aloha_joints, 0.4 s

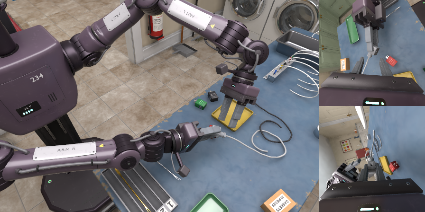R joints 95 -11 -110 59 3 2 -154, 584 363 103, 33 92 -22, -25 -14 -96, 20. L joints -34 135 7 69 -15 72 25, 592 412 130, 20 -55 -81, -83 35 -44, 46. Torso joints 575. Camera 757 0 642, -51 43 -75, 66 75 -2
[-0.589, 2.365, 0.125, 1.200, -0.269, 1.262, 0.432, 0.41, 1.662, -0.200, -1.916, 1.029, 0.056, 0.033, -2.696, 0.19, 0.575]

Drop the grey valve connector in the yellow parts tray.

[-0.661, 2.383, 0.141, 1.119, -0.144, 1.334, 0.293, 0.41, 1.663, -0.199, -1.916, 1.030, 0.057, 0.033, -2.697, 0.00, 0.575]
